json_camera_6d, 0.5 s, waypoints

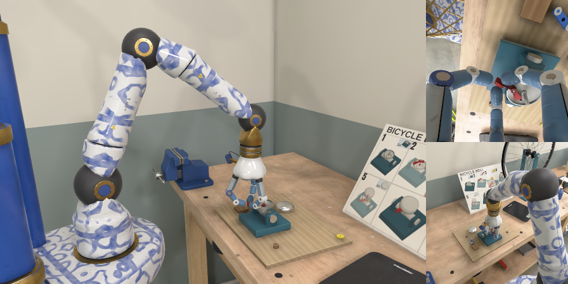R 99 179 1001, -2 96 27, 99 -2 12, 15, tips 0 -15 132, 13 7 133, -14 7 133. Base. Camera 527, -4 -96 -27
{"arm": {"position": [0.099, 0.179, 1.001], "rotation": [-0.123, -0.267, 0.956, 0.992, -0.016, 0.123], "gripper": 0.015, "thumb": [0.000, -0.015, 0.132], "index": [0.013, 0.007, 0.133], "middle": [-0.014, 0.007, 0.133]}, "base": [0.000, 0.000, 0.000]}

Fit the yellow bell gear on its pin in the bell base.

{"arm": {"position": [0.113, 0.150, 0.988], "rotation": [-0.036, -0.265, 0.964, 0.999, 0.011, 0.041], "gripper": 0.025, "thumb": [0.000, -0.021, 0.132], "index": [0.018, 0.011, 0.132], "middle": [-0.018, 0.011, 0.132]}, "base": [0.000, 0.000, 0.000]}
